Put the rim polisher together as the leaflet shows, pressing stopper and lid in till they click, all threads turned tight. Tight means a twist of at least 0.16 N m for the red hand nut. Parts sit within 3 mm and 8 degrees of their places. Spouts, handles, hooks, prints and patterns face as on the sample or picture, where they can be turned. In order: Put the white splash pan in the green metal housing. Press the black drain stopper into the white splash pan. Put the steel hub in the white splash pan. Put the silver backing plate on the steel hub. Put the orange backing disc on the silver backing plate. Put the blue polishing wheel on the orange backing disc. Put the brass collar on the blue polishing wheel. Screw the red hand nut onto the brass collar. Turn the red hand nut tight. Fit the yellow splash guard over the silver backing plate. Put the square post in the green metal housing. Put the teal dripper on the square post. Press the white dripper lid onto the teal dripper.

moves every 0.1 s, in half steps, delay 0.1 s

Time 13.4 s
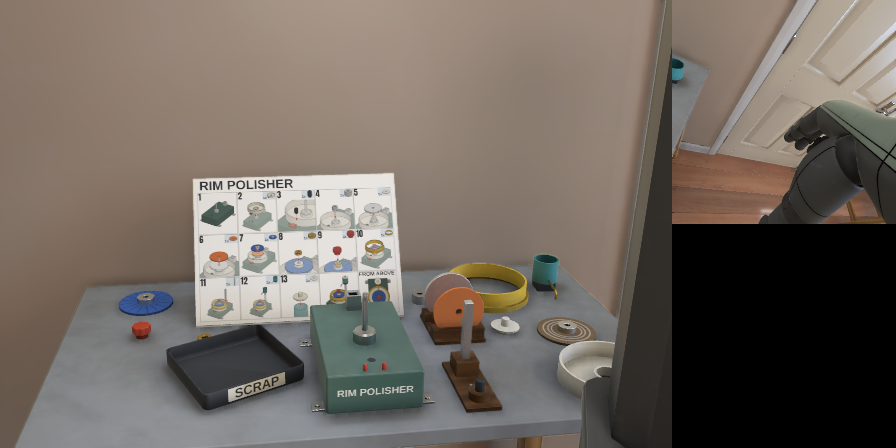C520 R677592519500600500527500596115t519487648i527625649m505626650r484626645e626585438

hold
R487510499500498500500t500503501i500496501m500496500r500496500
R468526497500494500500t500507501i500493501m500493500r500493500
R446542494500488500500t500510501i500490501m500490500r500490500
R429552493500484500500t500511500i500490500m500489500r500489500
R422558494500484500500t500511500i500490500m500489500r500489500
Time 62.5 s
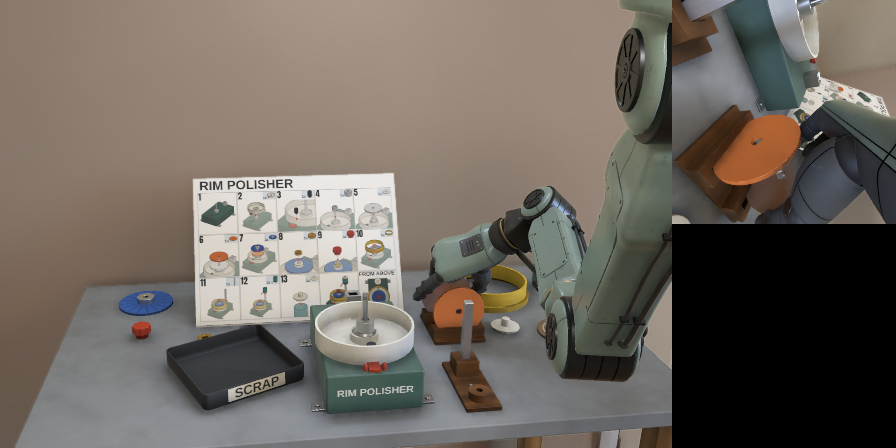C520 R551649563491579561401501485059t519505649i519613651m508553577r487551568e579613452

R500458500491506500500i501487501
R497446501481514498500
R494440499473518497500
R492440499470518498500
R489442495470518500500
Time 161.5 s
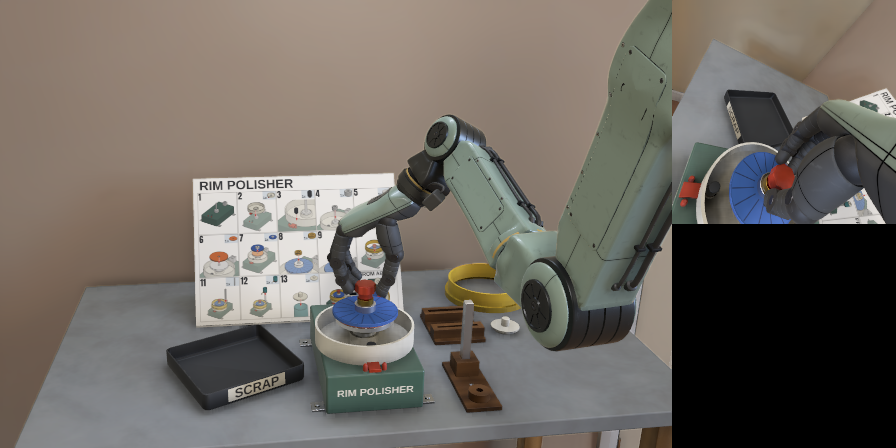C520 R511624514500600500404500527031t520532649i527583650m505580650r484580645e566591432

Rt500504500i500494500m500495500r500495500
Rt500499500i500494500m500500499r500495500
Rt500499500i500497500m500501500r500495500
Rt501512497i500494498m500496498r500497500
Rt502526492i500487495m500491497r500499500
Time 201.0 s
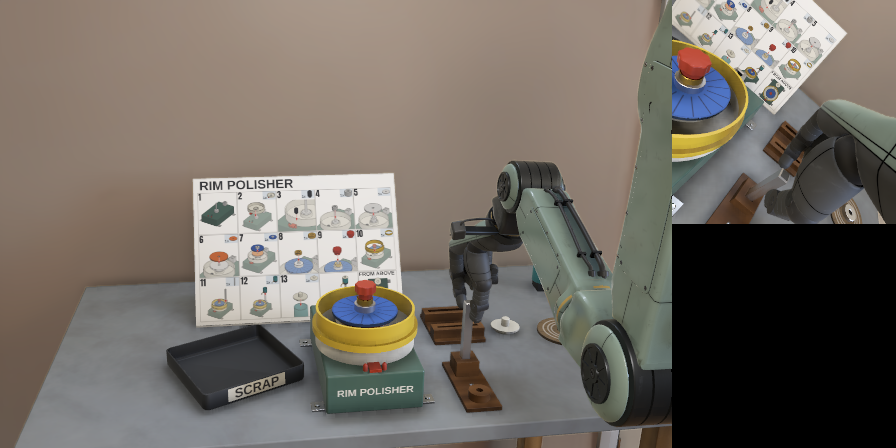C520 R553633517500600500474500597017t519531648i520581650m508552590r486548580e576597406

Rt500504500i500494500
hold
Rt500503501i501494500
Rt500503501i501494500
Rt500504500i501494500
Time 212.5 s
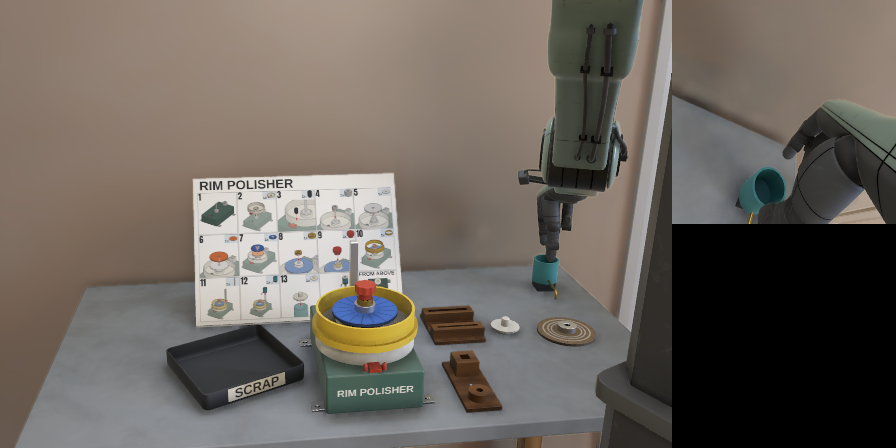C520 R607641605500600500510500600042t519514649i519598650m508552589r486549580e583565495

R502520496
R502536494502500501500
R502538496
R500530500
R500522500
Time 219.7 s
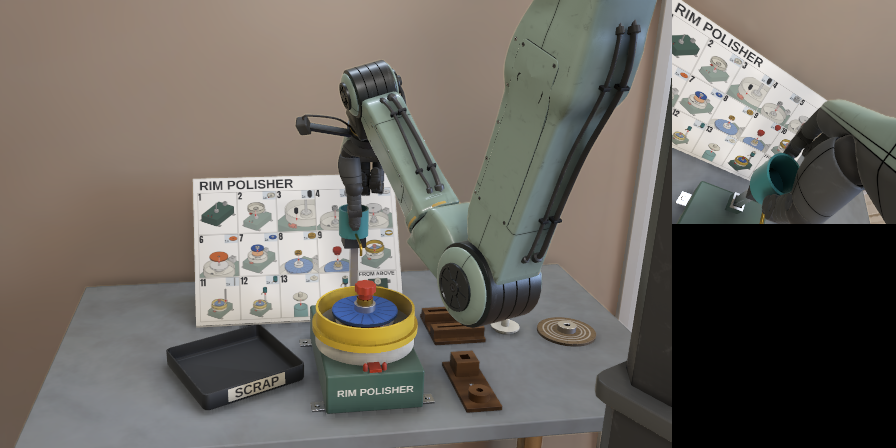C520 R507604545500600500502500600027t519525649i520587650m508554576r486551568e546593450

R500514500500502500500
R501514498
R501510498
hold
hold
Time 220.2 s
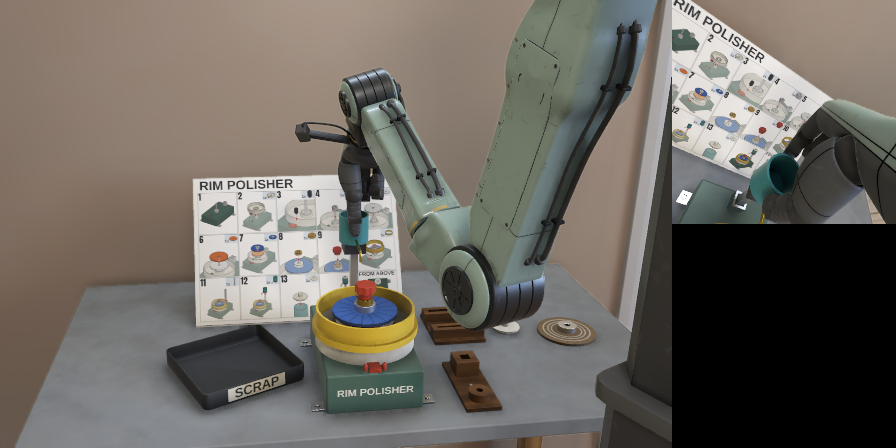C520 R507607544500600500503500600027t519525649i520587650m508554576r486551568e546593449

hold
Rt501512498i501488498
R500498500t501500500i500499500
R500496500t500499500i500501500
R500496500
R500490500t499500500i500501500
R502482501t500499500
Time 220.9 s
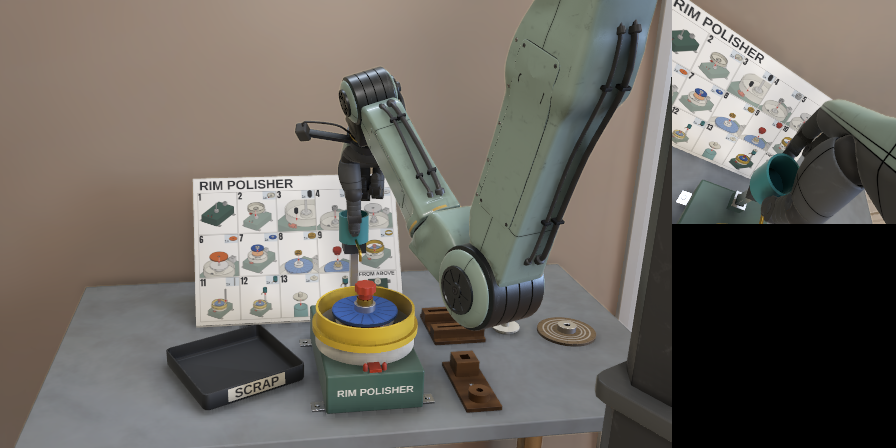C520 R507607544500600500503500600030t519522649i520589650m508554576r486551568e546593449

R510472502t500495500i500504500m500500501r500500501
R526472505t500491500i500509500m500499506r500498506
R554502510500502500500m500498509r500497508
R577534514t500496500i500505500m500499509r500498508
R588552514500502500500m500500507r500500506
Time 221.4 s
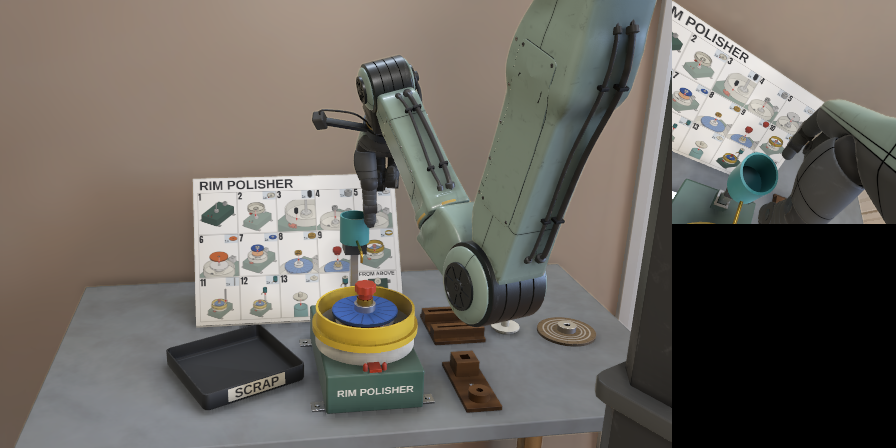C520 R516604546500600500504500600042t519514649i520598650m508552583r486548574e547593451

R588556514r500500504
R583558514500502500500
R582558516501504498500m500500501
R584558517r500500501
R583558514
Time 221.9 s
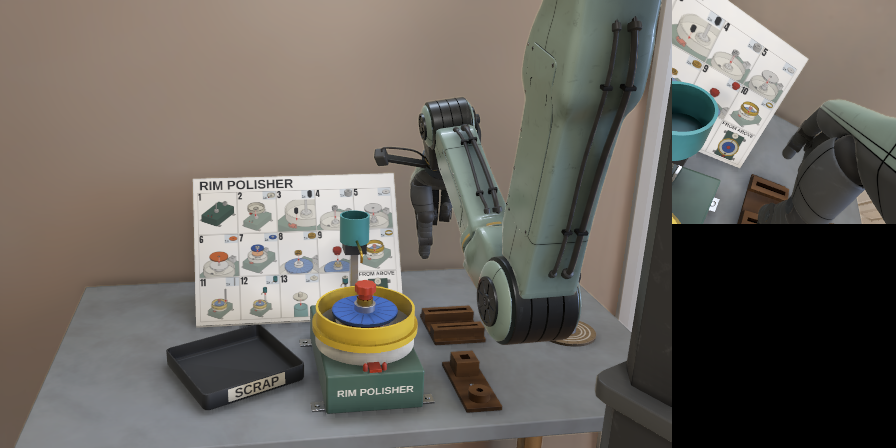C520 R539620551500600500506500600042t519514649i520598650m508552589r486548579e556596443

R583556514502502501500
R585556515502504501500
R585558515501504498500
R583558514
R580562513501502498500
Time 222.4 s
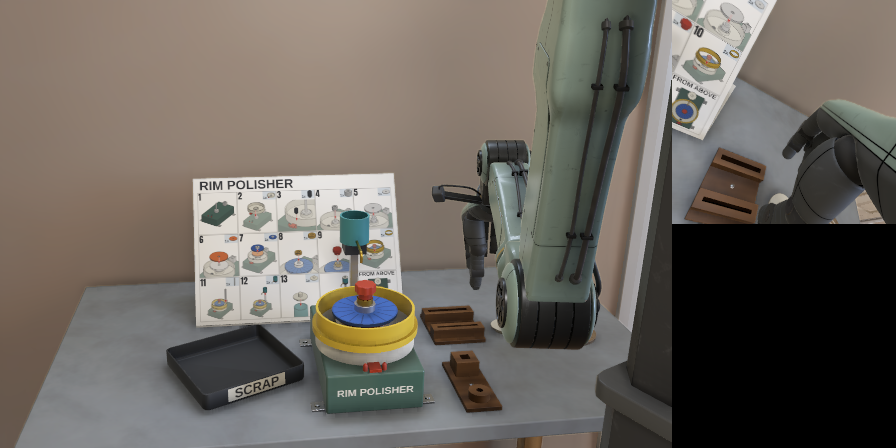C520 R563636555499600500508500600042t519514649i520598650m508552589r486548580e560596441

R573564512501504498500
R552556510
R530544506
R512524503
hold
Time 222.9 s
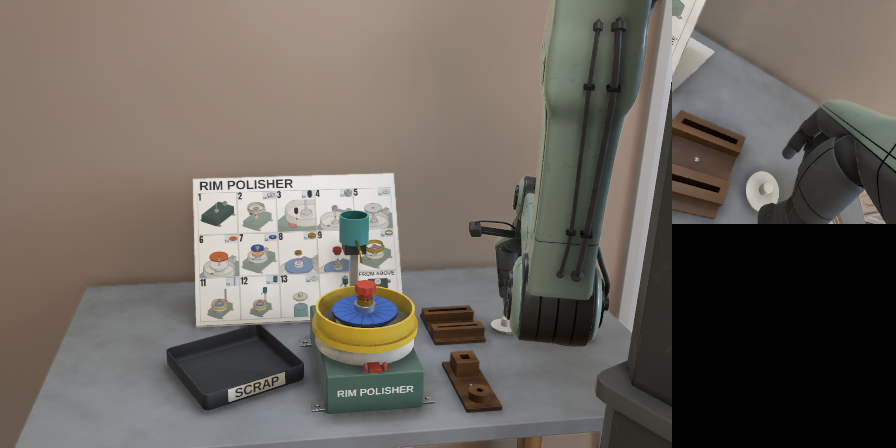C520 R578650558500600500510501600042t519514649i520598650m508552589r486548580e563596443

hold
R498500499
R500502500t500502500i500499500
R500506500t500505500i500495500
R500510500t500509500i500492500
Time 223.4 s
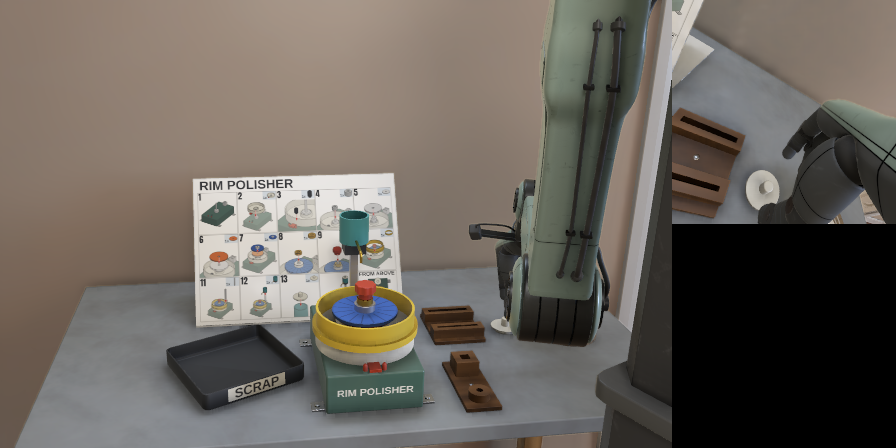C520 R578651558500600500510500600041t519515649i520598650m508552589r486548580e563596443

R500510500t500511500i500489500
R500510500t500511500i500489500
R500510500t500510500i500489500
R498512499t500509500i500494500
R499516497t500503500i500495500
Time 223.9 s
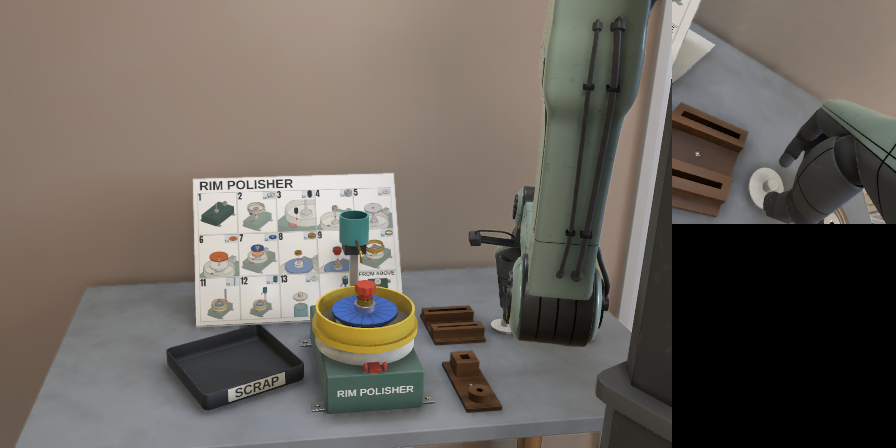C520 R578654558500600500510500600019t519529649i520582650m508552589r486548580e563596443

R501520498i500498500
R500518500t500504499i501492499r500500499
R500512500t500501500i500499500r501500500
R500506500t500502500r501500500
R500502500r500500501
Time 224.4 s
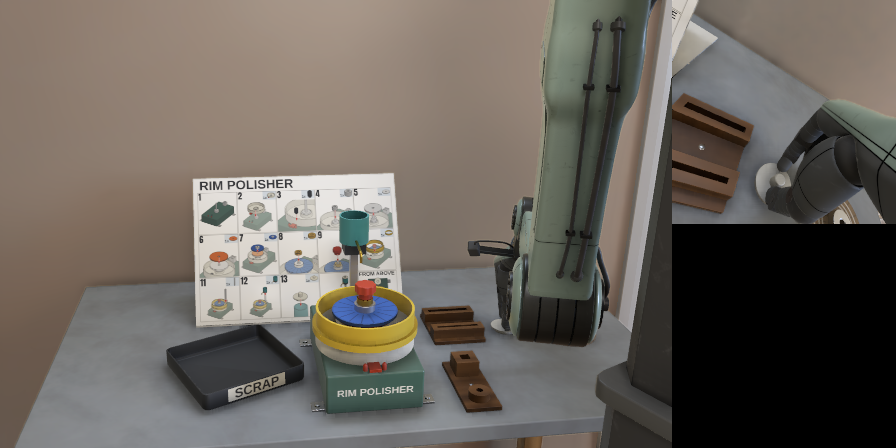C520 R578658557500600500510500600011t519534649i521576650m508552589r487548579e563596443

Rr499500500
hold
Ri500502500
Rt500503500i500498500
Rt500506500i500495500
Rt500501500
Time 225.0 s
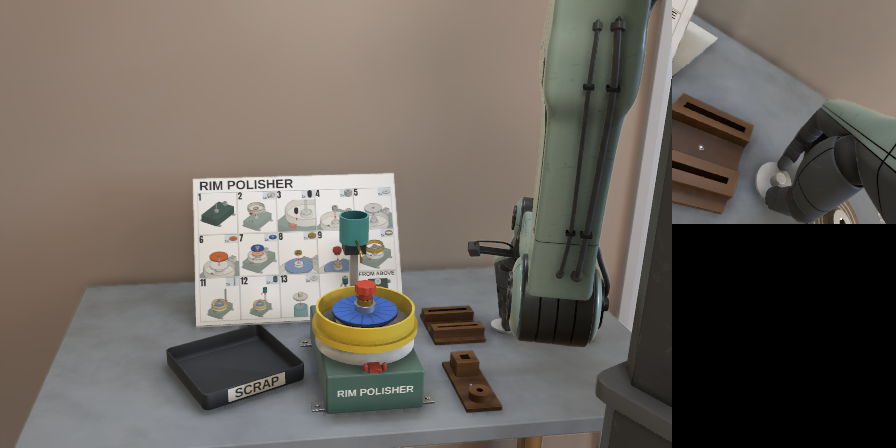C520 R578658558500600500510500600011t519535649i521577650m508552589r486548580e563596443

R500502500500500500500i501494500
Ri501495500
Ri500495500
Ri500494500
Ri500494500
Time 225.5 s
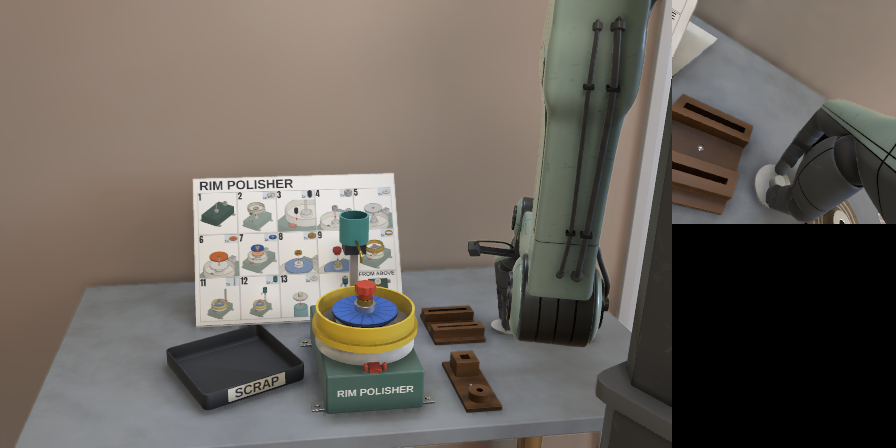C520 R578658558500600501510499600007t519535649i521569651m508552589r486548580e563596443

Ri501494500
Rt501508499i501494498
Rt501515496i502488495m500500497r500500497
Rt502523493i503482491m500500496r500500496
hold
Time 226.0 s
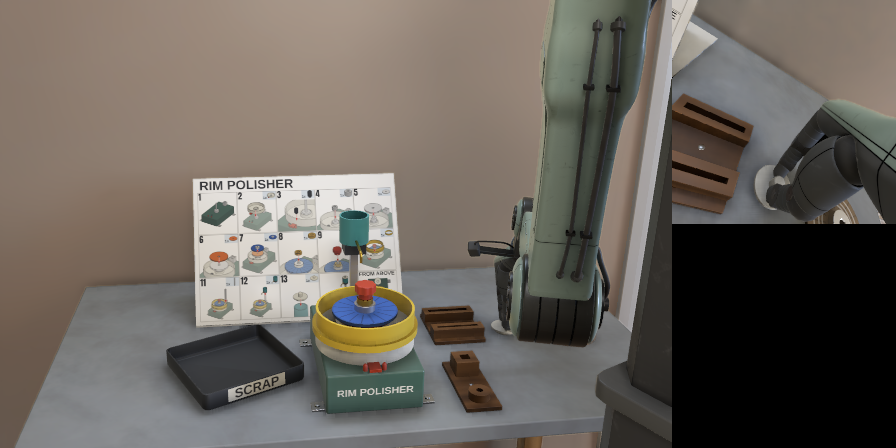C520 R578658558500600500510500600003t519537649i522565650m508552588r486548578e563596442

R500502500t503521494i504480492m500500496r500500497
Rt503520494i503481492m500500496r500500497
Rt503519494i503482493m500500496r500500497
Rt503520494i502480492m500500496r500501497
R500494500m500500496r500501497
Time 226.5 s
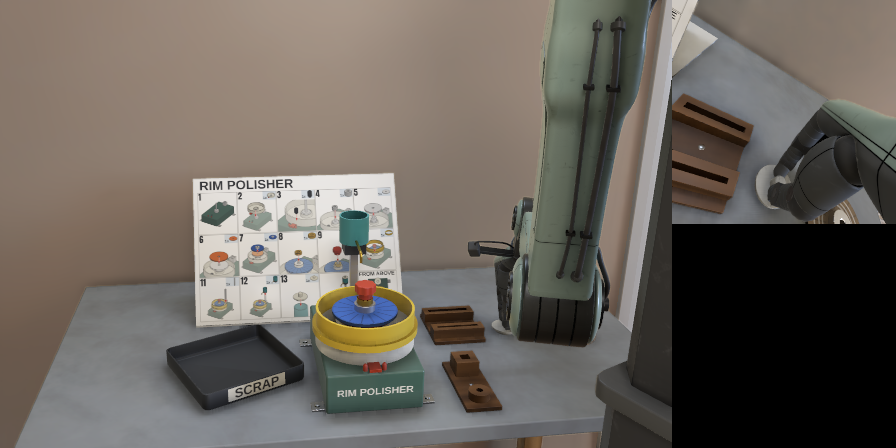C520 R578658558500600500510500600002t518538648i522565650m508552581r486548573e563596442

R500470500500498500500t504520494r500501497
R497442501500494500500t504517495i503483493m500501497r500501497
R494418499500490500500t504516496i503484494r500501497
R487404499500486500500t503518495i503482493m500501498r500501498
R479402498500486500500t503521494i503480492m500501499r500502498
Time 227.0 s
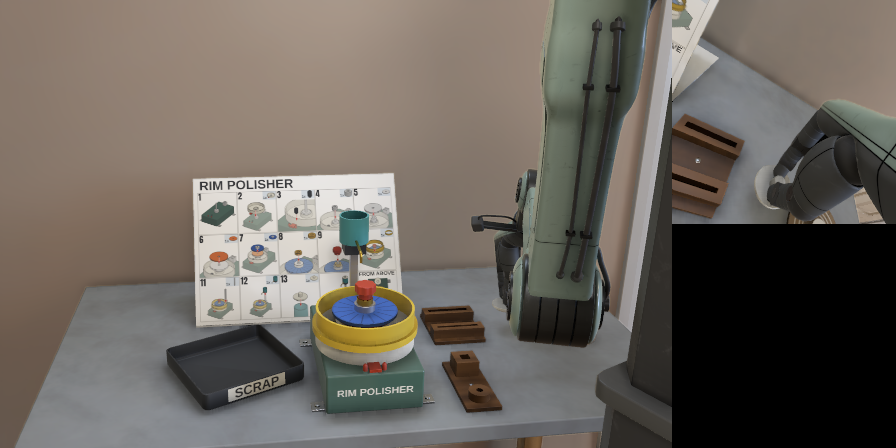C520 R577644557500600501504499600003t519538649i522565650m508553577r486550568e563596442

R471404496497486501500
R459410493497486501500
R447416492499486502500
R433426488499486502500
R421438486498486499500
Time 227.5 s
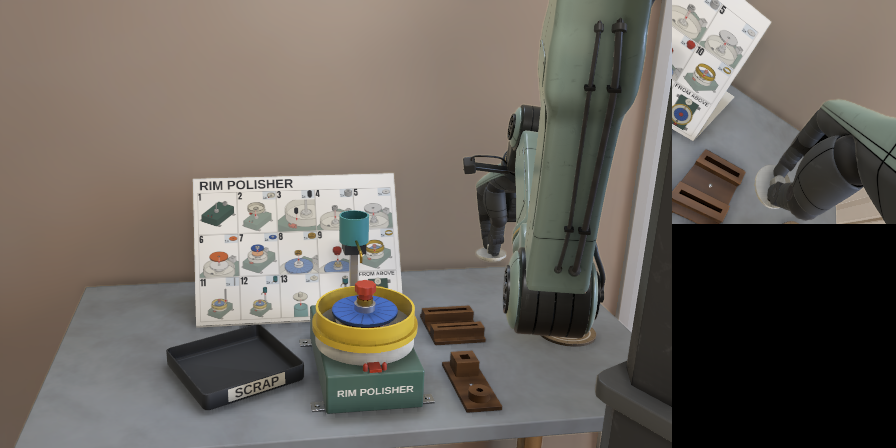C520 R566619555500600501491499600002t518538649i522565650m508554576r486552567e563595446

R414448487498484499500
R411450485499484502500
R411452485499486502500
R412452486499486502500
R411452485499486502500
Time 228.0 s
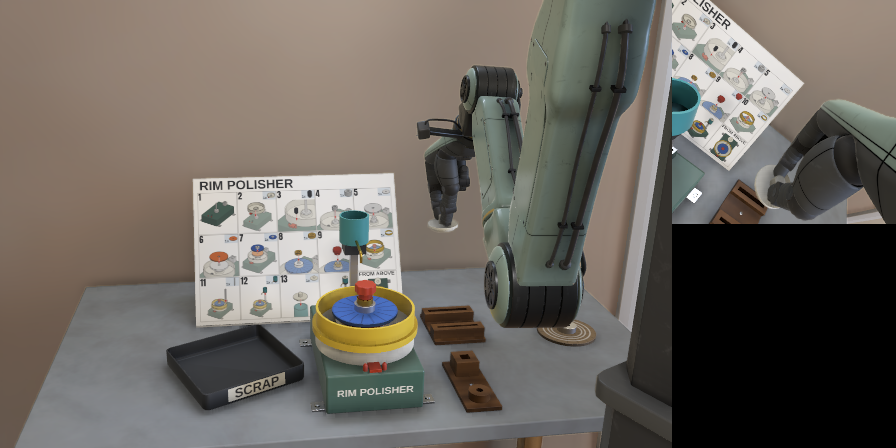C520 R542604551501600501477499597002t518538649i522565650m508554576r486552567e559594450

R411454485499486502500
R411454485499486502500
R411458485497486501500
R409468484497486501500
R415488485499486502500
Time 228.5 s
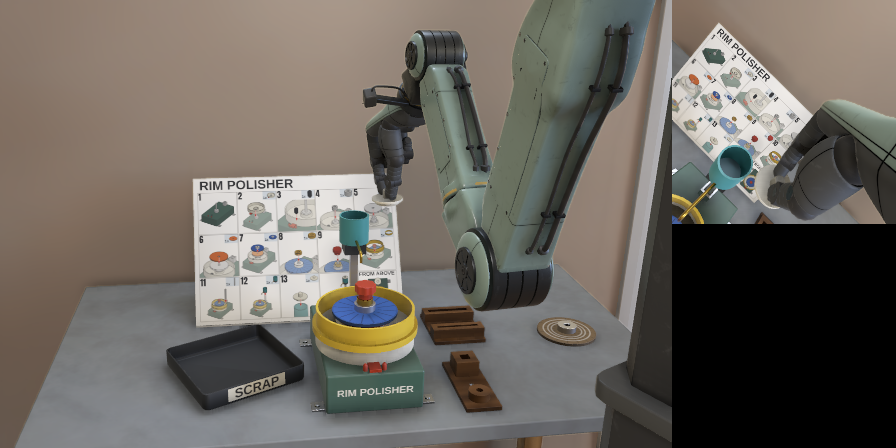C520 R517592547500600500465500594002t518538649i522565650m508554576r486552567e551592457

R441514490500490500500t505520493
R471528496t505520494i504480492
R492520499501498503500t504518495i503482493
Rt503511497i502488496m500500499
Rt502509497i500490496
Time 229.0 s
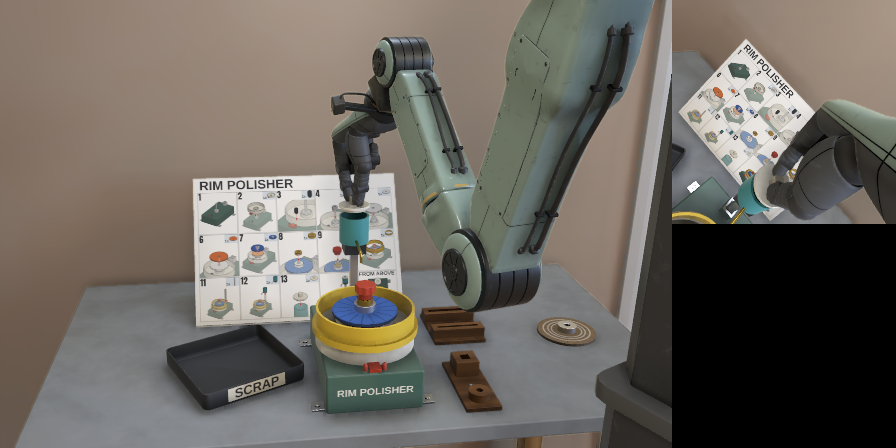C520 R506595545500600501459500591003t520538649i523565651m508554576r486552567e547591456

hold
R500502500499500502500
R498506504498500504500i502491497
R499510506499500506500
R500510504
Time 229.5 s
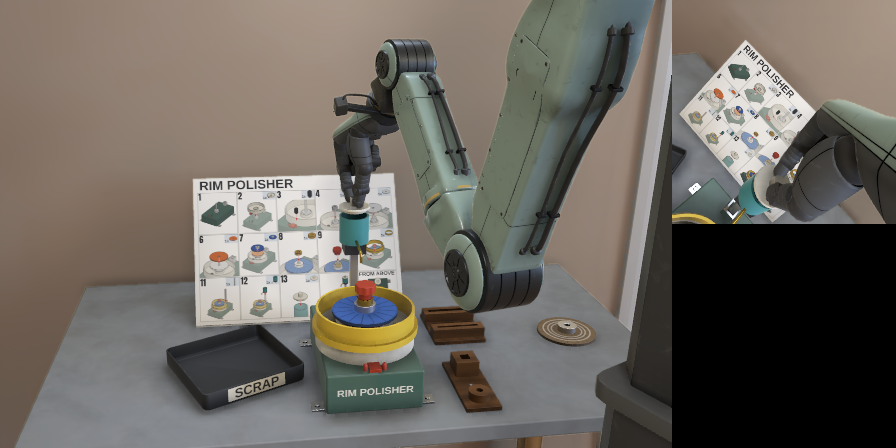C520 R506596545498600500459499591004t520537648i522566650m508554575r486552567e548592456

R500510500
R500510500
R500510500
hold
hold
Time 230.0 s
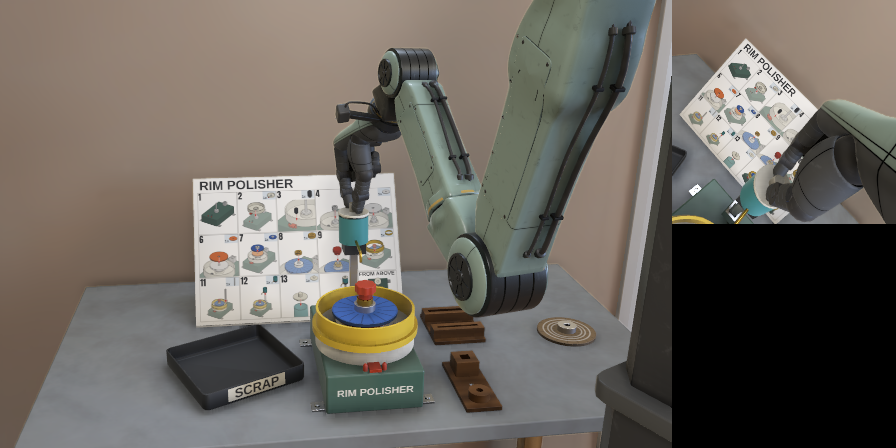C520 R506599546497600500459498591004t520537648i523566650m508554575r486552567e549592455

Rt501509498i501491497
R501498498t500504499i500496498
Rt500499500i500501500
R500498500
R500498500t500499500
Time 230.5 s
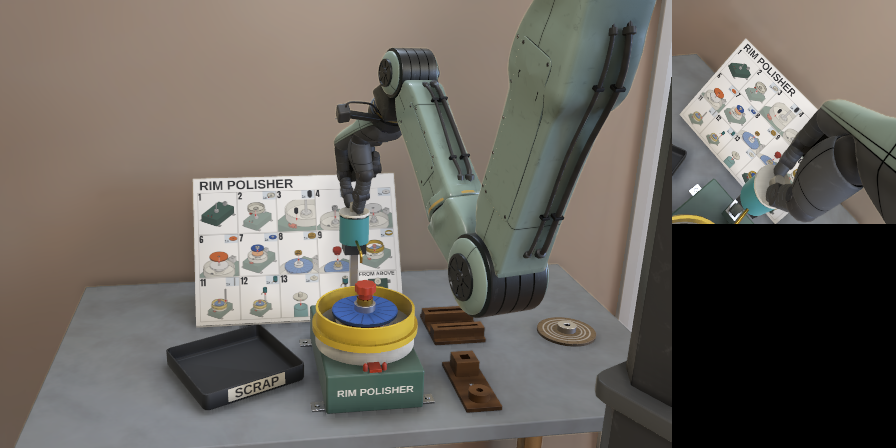C520 R506599546497600500459498591005t520536649i522567650m508554575r486552567e549592454

R500500500t500499500i500501500
R500504500t500498500
R500508500t500495500i499506500m500500501r500499501
R500510500t500495500i498510500m500499506r500498506
R500514500i498510500m500496507r500496508
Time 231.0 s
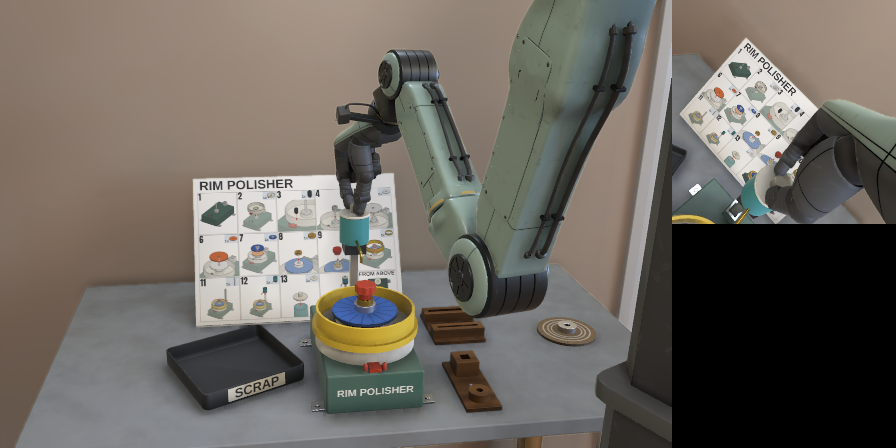C520 R506599546496600500459498591009t520534648i522569650m508554576r486552567e549592454

R500518500i498510500m500500507r500497508
R500522500t500496501i498510500m500500503r500499506
R500526500t499495501i498510501m500500503r500500505
R500526500t499500501i499505501m499500507
Rt500507499i500496500m499500505r500500501
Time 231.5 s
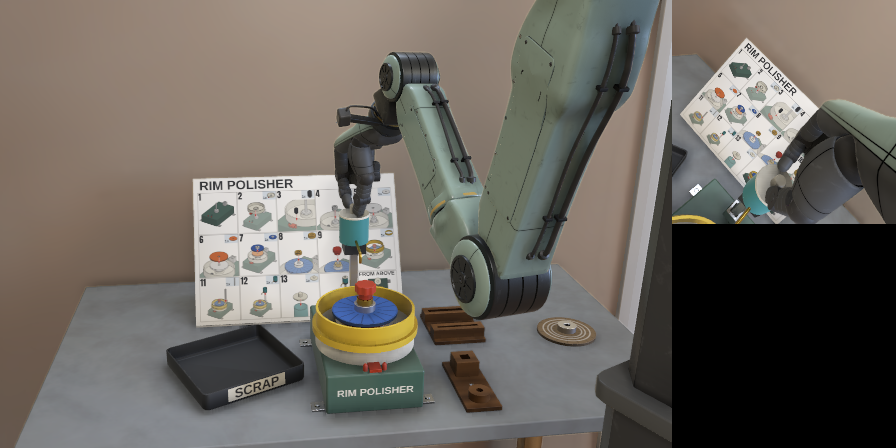C520 R506600545496600501459498591010t520534648i521575648m509552584r486548578e549592454

Rt502520495i503483495m500501500r500501497
Rt503532488i505470488m500500496r500500496
Rt503528490i505475490
R499514502t500520493i500481492m500500496r500500497
R499504502t499513496i492488495m500500496r500500497
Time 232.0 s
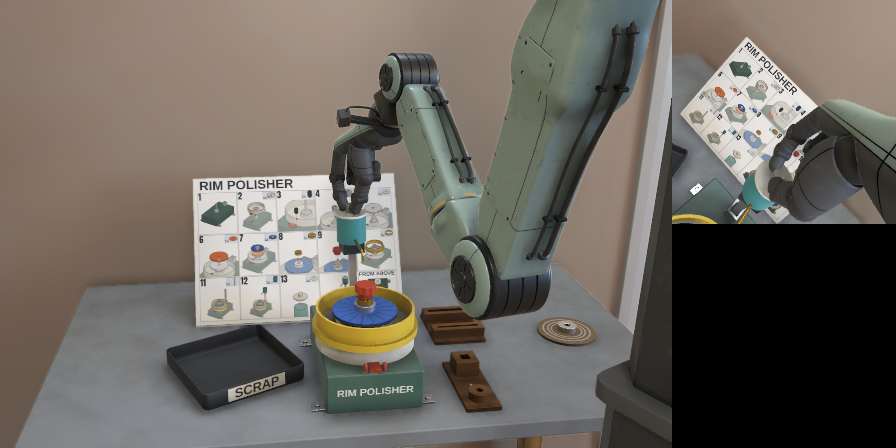C520 R506600545496600500459498591000t522544645i531568648m508552584r486548575e549593454

R499498502t501508498i495491497r500501497
R499496502t504503500i499495499m500500496r500501497
R502492501t502499501i499498500r500501497
R502490501t500495502i499503501m500500497r500501497
R500486500t499496501m500501500r500501499
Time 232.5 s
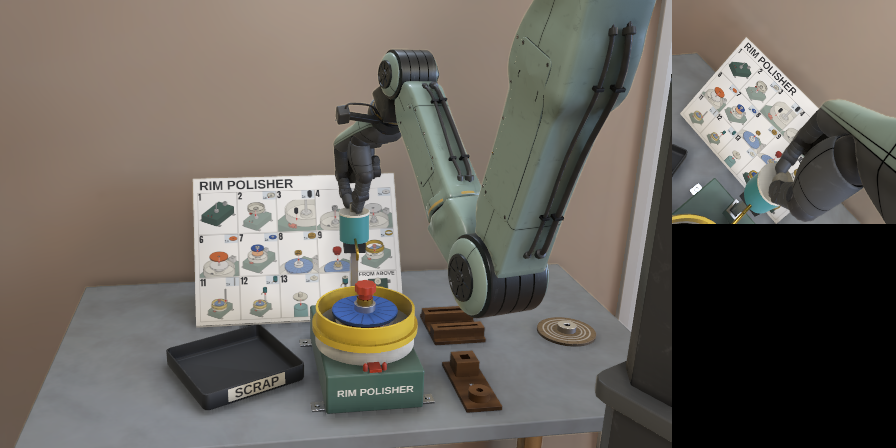C520 R506599546497600500459499591002t519541647i522570649m508553579r486550571e549592454

R498482499t499501500i500500501m500501502r500500501
R500478500t501497501i499504501m500500506r500499507
R500478500t501497501i499505501
R500486500t501496501r500499507
Rm500500503r500499505
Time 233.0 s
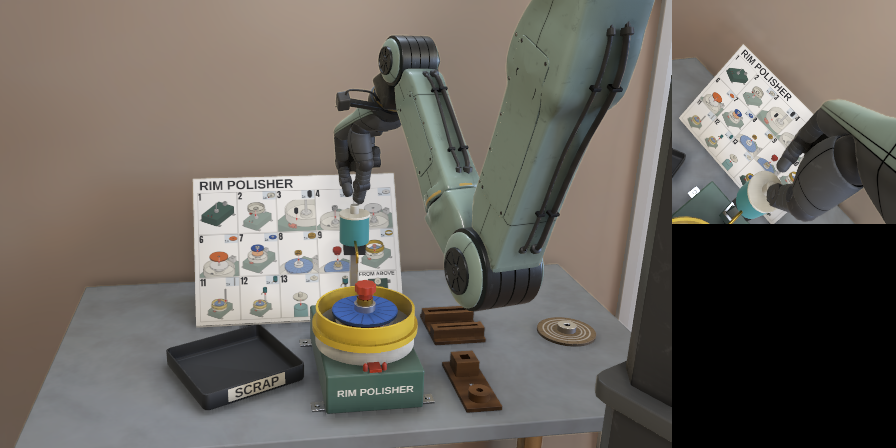C520 R506594546497600500459498591009t519537649i521576650m508553584r486549576e548591457

hold
R500500500m500500503
R500484500t500498500i499501500m500500503
R500452500t500495500i499504500
R500428500t500491500i499508500m500500502
